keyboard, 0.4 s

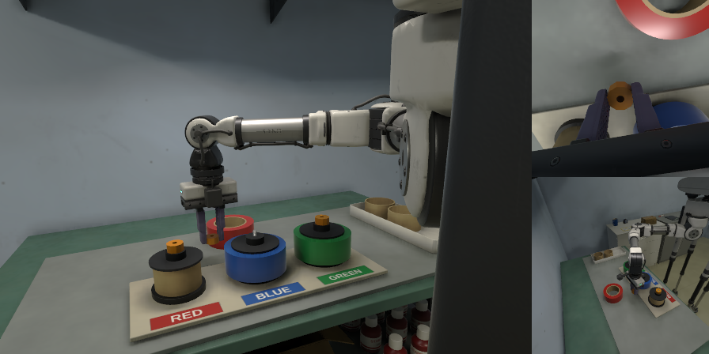R -126 269 681, -1 100 1, 91 0 41, 27. Base. Camera 1140, -1 21 98, 100 4 0

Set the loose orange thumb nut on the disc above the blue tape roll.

> d54 r52 s40 q22 x27
